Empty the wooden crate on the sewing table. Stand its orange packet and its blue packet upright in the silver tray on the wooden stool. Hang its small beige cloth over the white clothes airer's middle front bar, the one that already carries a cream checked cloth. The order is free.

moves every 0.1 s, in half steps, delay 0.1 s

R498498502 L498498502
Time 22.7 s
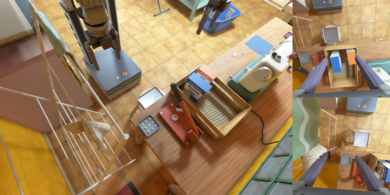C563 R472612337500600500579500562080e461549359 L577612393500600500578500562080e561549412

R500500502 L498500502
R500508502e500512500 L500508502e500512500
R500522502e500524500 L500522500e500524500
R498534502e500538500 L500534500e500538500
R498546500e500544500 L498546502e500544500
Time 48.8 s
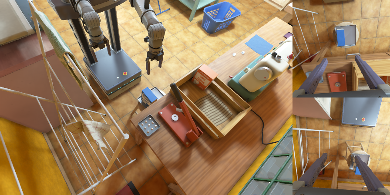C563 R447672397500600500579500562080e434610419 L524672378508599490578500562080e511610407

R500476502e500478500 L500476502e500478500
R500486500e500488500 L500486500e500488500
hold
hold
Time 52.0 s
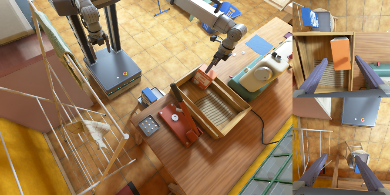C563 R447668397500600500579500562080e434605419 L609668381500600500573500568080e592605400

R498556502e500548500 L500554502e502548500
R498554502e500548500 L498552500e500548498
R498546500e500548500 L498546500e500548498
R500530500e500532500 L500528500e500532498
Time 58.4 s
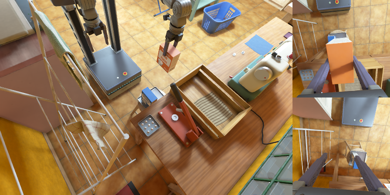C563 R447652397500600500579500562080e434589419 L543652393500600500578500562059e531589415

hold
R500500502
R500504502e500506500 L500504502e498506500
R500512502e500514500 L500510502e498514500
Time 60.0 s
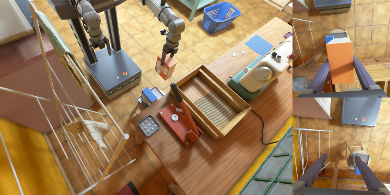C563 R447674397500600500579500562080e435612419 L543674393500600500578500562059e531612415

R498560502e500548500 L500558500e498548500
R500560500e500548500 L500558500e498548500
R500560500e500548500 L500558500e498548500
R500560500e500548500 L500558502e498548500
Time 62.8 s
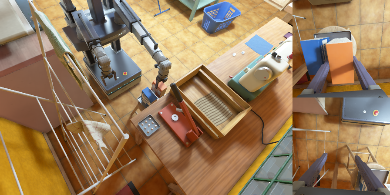C563 R447744397500600500579500562080e434682419 L543744394500600500578500562059e531682415

R500530502e500532500 L500528500e498532500
R500518502e500520500 L500516502e498520500
R500510500e500512500 L498508502e498512500
Re500506500 Le498506500
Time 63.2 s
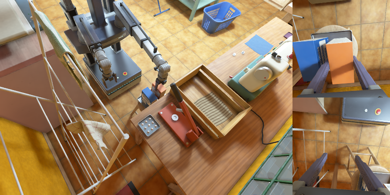C563 R447751397500600500579500562080e435688419 L543751394500600500578500562059e532688415

L500498500
hold
hold
hold
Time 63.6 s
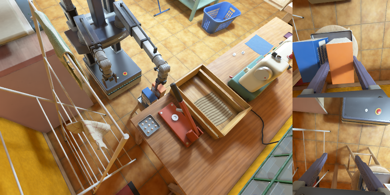C563 R447752397500600500579500562080e435689419 L543752394500600500578500562059e532689415

hold
hold
R498500502
R498502502 L498500500
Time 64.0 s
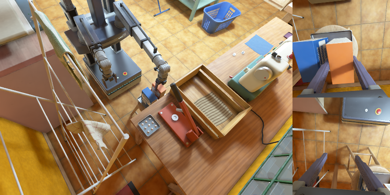C563 R447752397500600500579500562080e435689419 L543752394500600500578500562059e532689415

hold
R500504500 L500502500
R500504500 L500502500
R500504500 L500502500
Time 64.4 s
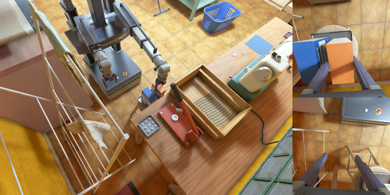C563 R447752397500600500579500562080e434689419 L543752394500600500578500562059e531689415

R500504500 L500502502
R500506500 L500504502
R500508500 L500506502
R500506500 L500506500
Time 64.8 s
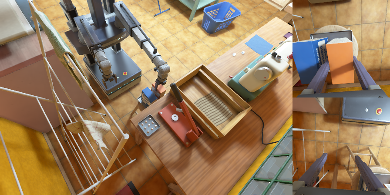C563 R447753397500600500579500562080e434691419 L543753394500600500578500562059e532691415

R500506502 L500504500
R500508502 L500506500
R500508502 L500506500
R500510500 L500508500
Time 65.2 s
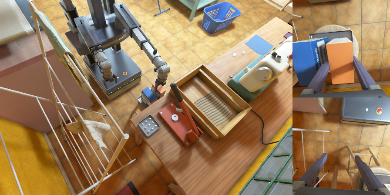C563 R447755397500600500579500562080e434692419 L543755394500600500578500562059e532692415

R500510500 L498508500
R500510500 L498508500
R500508500 L500508500
R500510500 L500508502
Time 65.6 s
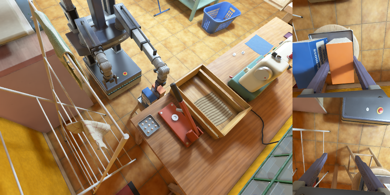C563 R447757397500600500579500562080e435694419 L543757394500600500578500562059e531694415

R500510500 L500508502
R498510502e500512500 L500508502e498512500
R498510502e500512500 L500508500e498512500
R500510500e500512500 L500510500e498512500
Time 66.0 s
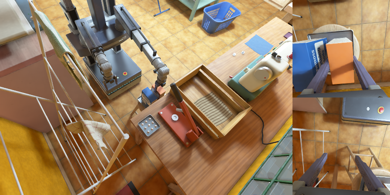C563 R447759397500600500579500562080e434697419 L543759394500600500578500562059e531697415

R500510500e500512500 L500508500e498512500
R500510500e500512500 L500508500e498512500
R500510502e500512500 L500508500e498512500
R500510500e500512500 L500510500e498512500
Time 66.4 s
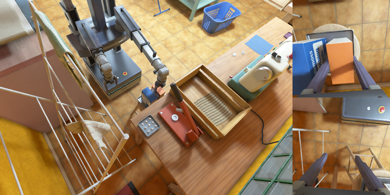C563 R447762397500600500579500562080e434699419 L543762394500600500578500562059e531699415

R500510500e500512500 L500508500e498512500
R500510500e500512500 L500508502e498512500
R500510500e500512500 L500508502e498512500
R500508502e500510500 L500506502e500510500
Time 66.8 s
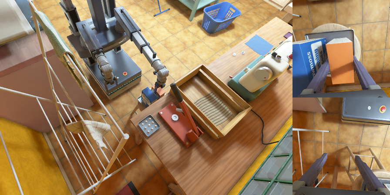C563 R447764397500600500579500562080e434701419 L543764394500600500578500562059e532701415

R500508500e500510500 L500506500e498510500
R500508500e500510500 L498506500e498510500
R500508500e500510500 L498506500e498510500
R500496500e500498500 L502496500e504498499
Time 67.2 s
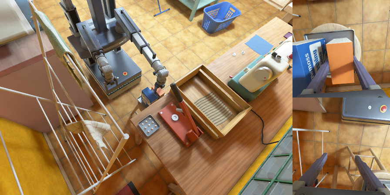C563 R447766397500600500579500562080e435703419 L543765394500600500578500562059e531703415

hold
hold
hold
hold
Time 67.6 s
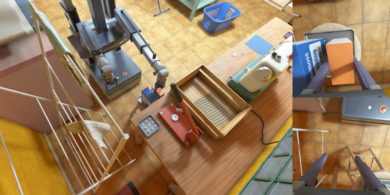C563 R447765397500600500579500562080e434703419 L544765394499600500578500562059e532703415

L498498502500500500521
hold
hold
hold
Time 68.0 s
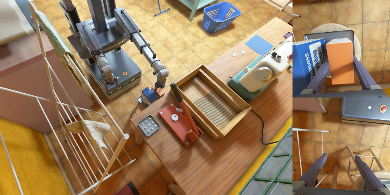C563 R447765397500600500579500562080e434703419 L543765394499600500578500562064e532703416

hold
hold
hold
hold
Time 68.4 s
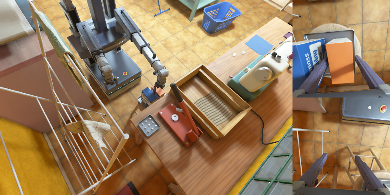C563 R447765397500600500579500562080e434703419 L543765394499600500578500562080e532703416

L500498500
R500492502 L500492500
R500484502e500486500 L500484500e500486500
R500476500e500478500 L500476500e500478500
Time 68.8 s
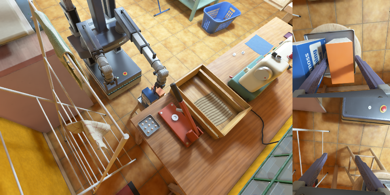C563 R447765397500600500579500562080e434702419 L543765394499600500578500562080e531702415

R500468500e500470500 L500468500e500470500
R500460500e500462500 L500460500e500462500
R500452500e500456500 L500452500e500456500
R500446500e500452500 L500446500e500452500
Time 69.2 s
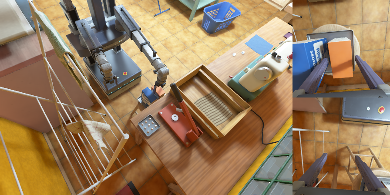C563 R447759397500600500579500562080e434697419 L543759394499600500578500562080e532697415

R500440500e500452500 L500440500e500452500
R500436502e500452500 L500436502e500452500
R500436502e500452500 L500436502e500452500
R500438500e500452500 L500438500e500452500
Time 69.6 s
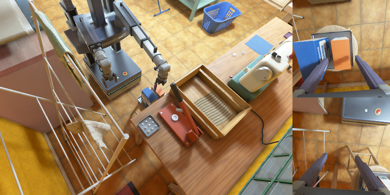C563 R447749397500600500579500562080e435687419 L543749394499600500578500562080e532687415

R500436500e500452500 L500436500e500452500
R500436500e500452500 L500436500e500452500
R500438500e500452500 L500438502e500452500
R500438500e500452500 L500438500e500452500
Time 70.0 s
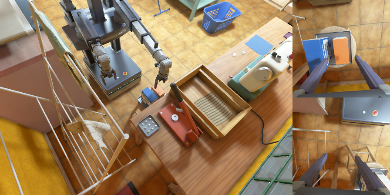C563 R447739397500600500579500562080e435677419 L543739394499600500578500562080e532677415

R500438500e500452500 L500438500e500452500
R500438502e500452500 L500438500e500452500
R500438502e500452500 L500438500e500452500
R500436500e500452500 L500436500e500452500
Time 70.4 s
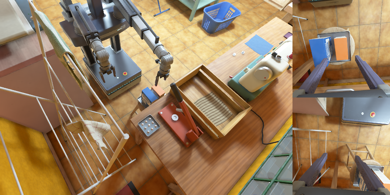C563 R447729397500600500579500562080e435667419 L543729394499600500578500562080e532667415

R500436500e500452500 L500436500e500452500
R500436500e500452500 L500436502e500452500
R500436502e500452500 L500436502e500452500
R500436500e500452500 L500436502e500452500
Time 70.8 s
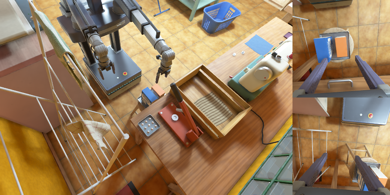C563 R447719397500600500579500562080e435657419 L543719394499600500578500562080e532657415

R500436500e500452500 L500436500e500452500
R500436500e500452500 L500436500e500452500
R498438502e500452500 L500438500e500452500
R500436502e500452500 L498436500e498452500
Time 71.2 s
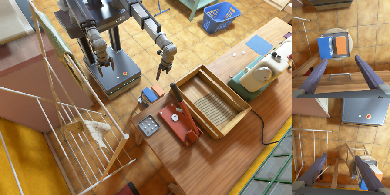C563 R447709397500600500579500562080e435647419 L544709394499600500578500562080e532647415

R500436500e500452500 L498436500e498452500
R500436500e500452500 L500436500e500452500
R500436500e500452500 L500436502e500452500
R500436500e500452500 L500436502e500452500
